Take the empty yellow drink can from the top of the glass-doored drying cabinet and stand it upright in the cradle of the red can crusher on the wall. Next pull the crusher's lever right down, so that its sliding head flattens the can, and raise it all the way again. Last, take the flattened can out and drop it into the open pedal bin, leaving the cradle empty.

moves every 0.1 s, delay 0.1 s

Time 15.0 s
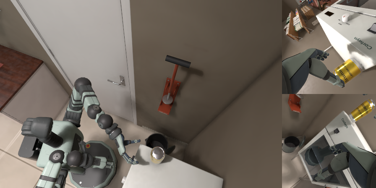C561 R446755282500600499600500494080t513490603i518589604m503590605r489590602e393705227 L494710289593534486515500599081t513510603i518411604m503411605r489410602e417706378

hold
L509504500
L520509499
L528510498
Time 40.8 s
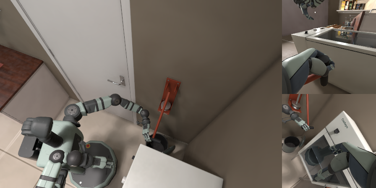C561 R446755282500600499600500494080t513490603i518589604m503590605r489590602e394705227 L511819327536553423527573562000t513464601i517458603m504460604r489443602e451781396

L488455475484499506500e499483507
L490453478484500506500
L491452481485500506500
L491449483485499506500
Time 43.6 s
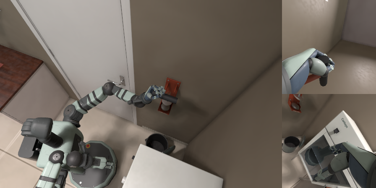C561 R446755282500600499600500494080t513490603i518589604m503590605r489590602e393706227 L521674350540437434468558425000t512464601i517459603m502459604r490444602e446748397

L519478550485499508500
L520481551485499508500
L520484551485499508500
L517489545486500507500
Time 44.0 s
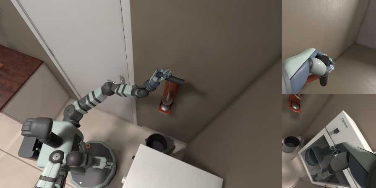C561 R446755282500600499600500494080t513490603i518589604m503590605r489590602e393706227 L529664370547428448464538415000t512464601i517459603m502459604r490444602e446744395

L514494537489500506500
L510498528492499505500
L507500521494499504500
L505501516496500503500
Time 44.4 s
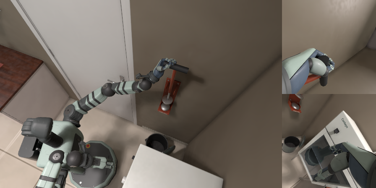C561 R446755282500600499600500494080t513490603i518589604m503590605r489590602e393706227 L534661380550425457462526411000t512464601i517459603m502459604r490444602e446743392

L504502512497500502500
L503503511497500502500
L503503510497500503500
L503503510
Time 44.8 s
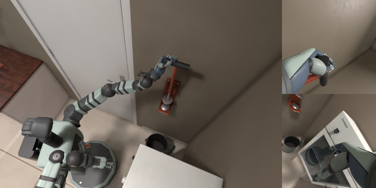C561 R446755282500600499600500494080t513490603i518589604m503590605r489590602e393706227 L536660385552424460462522410000t512464601i517459603m502459604r490444602e447741390

L503503510498500502500
L503503510498500502500
L502503509498500502500
L501503507
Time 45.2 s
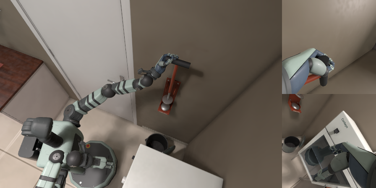C561 R446755282500600499600500494080t513490603i518589604m503590605r489590602e393706227 L537659387552424462462519410000t512464601i517459603m502459604r490444602e447741389

L501504505499500502500
L500504504
hold
L499500501500500500500t507477488m502510495r500504499
hold
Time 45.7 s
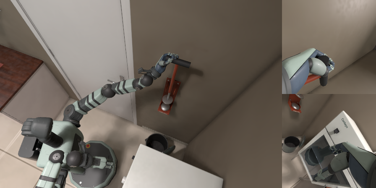C561 R446755282500600499600500494080t513490603i518589604m503590605r489590602e393706227 L537659387553424462462519410000t512464601i517459603m502459604r490444602e447741389

hold
Lt506476487i499514493m500507496
hold
L498500500500500500500
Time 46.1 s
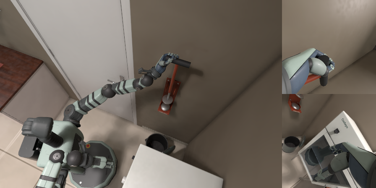C561 R446755283500600499600500494080t513490603i518589604m503590605r489590602e393706227 L537659387553424462462519409000t513465601i517458604m503460604r490444602e447741389

Lm501509495
Lt506477487i500513493
Lm501508496r500504499
Lt505478486i501512493
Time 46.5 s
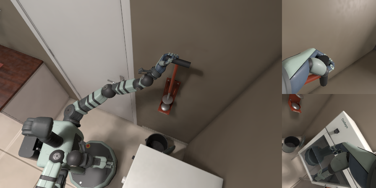C561 R446755283500600499600500494080t513490603i518589604m503590605r489590602e393706227 L537659387552424462462519409000t513465601i516458604m505461604r490445602e447741388

Lt505481489i502510495m500505497
Lt502494497i502504499m501503499r500501500
Lt500503500i500497501m501500500r500499500
L498500500t499504500i498496501
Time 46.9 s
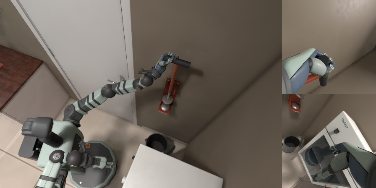C561 R446755283500600499600500494080t513490603i518589604m503590605r489590602e393706227 L537659387553424462462519409000t513465601i518457604m504460605r490444602e447741388

Li499497501m500499500r500499500
Li499498500m500499499r500498500
Lt500502500i499498499m500498499r500497500
Lt500506501i499494500m501491500r500494500
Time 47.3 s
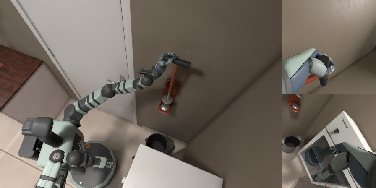C561 R446755283500600499600500494080t513490603i518589604m503590605r489590602e393706227 L537659388553424462462519409000t513468601i516454604m504459604r490443602e447741389

Lt500512503i500489501m501486501r500491500
Lt500515503i501486502m500486501r500489500
Lt500515502i501486501m499487500r500488500
Lt500514501i501487500m499486500r500488500
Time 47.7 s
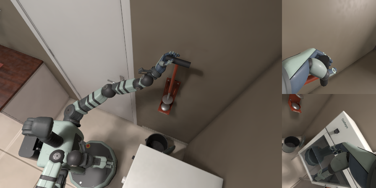C561 R446755283500600499600500494080t513490603i518589604m503590605r489590602e393706227 L537659388553424462462519409026t513481603i516441606m505445605r489432602e447741389

Lt500513501i501488500m499485501r500489500
Lt500513501i501489500m500486501r500489500
Lt500512500i501489500m500488500r500490500
Lt500511500i500490500m500489500r500491500
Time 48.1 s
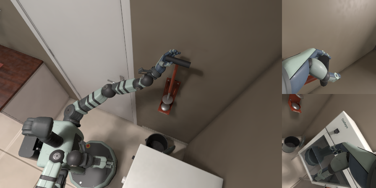C561 R446755283500600499600500494080t513490603i518589604m503590605r489590602e393706227 L537659388553424462462519409060t513498605i517426606m504427606r489417602e447741389

Lt500510499i500493500m500489500
Lt500506499i500494500
Lt500502500
Lt500499500
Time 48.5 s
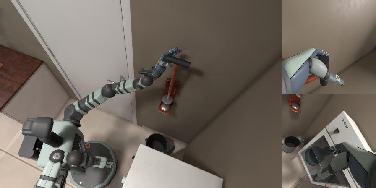C561 R446755283500600499600500494080t513490603i518589604m503590605r489590602e393706227 L537659388553424462462519409080t512509604i518416606m504415606r489410602e447741389

hold
L499501502
L500503506500500501500
L497506509r500501500
L493510510r500502500
